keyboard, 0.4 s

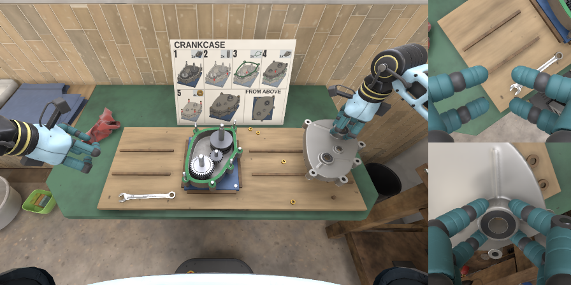R 382 463 370, 0 100 0, 51 0 86, 18, tips 20 -18 130, 19 16 130, -19 17 130, -19 -20 130. L -292 399 257, 29 87 41, 81 0 -58, 19, tips 19 18 109, 19 -18 109, -19 -18 109, -19 18 109. Base. Head 0 55. Camera 607, 0 82 57, 100 0 0

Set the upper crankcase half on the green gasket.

R> a39 r61 w1 x15 L> x1
